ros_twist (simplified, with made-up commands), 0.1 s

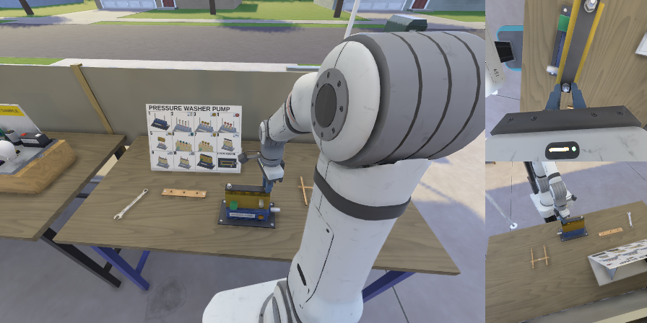R 427 -30 181, 0 0 -100, 100 8 0, 20. Base. Camera 6 135 703, 73 -13 -67, -18 -98 0

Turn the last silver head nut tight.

twist: {linear: {x: 0.000, y: 0.000, z: 0.000}, angular: {x: 0.00, y: 0.00, z: 2.09}}
gripper: {position: 0.020}
cmd_vel: {linear: {x: 0.000, y: 0.000}, angular: {z: 0.00}}
